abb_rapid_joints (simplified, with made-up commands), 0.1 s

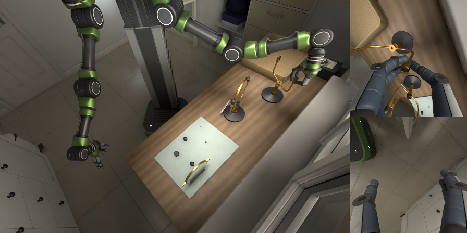R joints -1 51 24 0 -115 1, 646 -212 -10, 0 0 -100, 100 0 0, 126, tips 0 -75 146, 12 74 147, -12 74 147. L joints 76 56 57 24 -100 123, 259 869 236, -23 -5 -97, 95 20 -24, 3, tips 0 10 143, 12 -9 146, -12 -11 146. Torso joints 566. Base. Camera 948 405 946, -53 -17 -83, -11 98 -13
T_ROB_R: MoveAbsJ [-0.6,50.9,23.9,0.5,-114.8,0.6], v10, fine, tool0;
T_ROB_R: g_MoveTo 126.1;
T_ROB_R: Set_thumb [0.0,-74.8,145.6];
T_ROB_R: Set_index [11.5,73.6,146.7];
T_ROB_R: Set_middle [-11.5,73.6,146.7];
T_ROB_L: MoveAbsJ [76.0,56.3,57.0,23.9,-100.1,123.2], v10, fine, tool0;
T_ROB_L: g_MoveTo 3.3;
T_ROB_L: Set_thumb [0.0,10.3,143.5];
T_ROB_L: Set_index [11.5,-9.2,146.1];
T_ROB_L: Set_middle [-11.5,-10.9,145.8];
Set_torso [566.0];
Set_base [0.0,0.0,0.0];

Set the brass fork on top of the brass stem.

T_ROB_L: MoveAbsJ [76.0,55.9,56.9,23.7,-99.7,122.9], v30, fine, tool0;
T_ROB_L: g_MoveTo 0.0;
T_ROB_L: Set_thumb [0.0,-14.3,129.9];
T_ROB_L: Set_index [11.5,14.4,133.0];
T_ROB_L: Set_middle [-11.5,14.0,131.9];
Set_base [0.1,0.1,0.0];
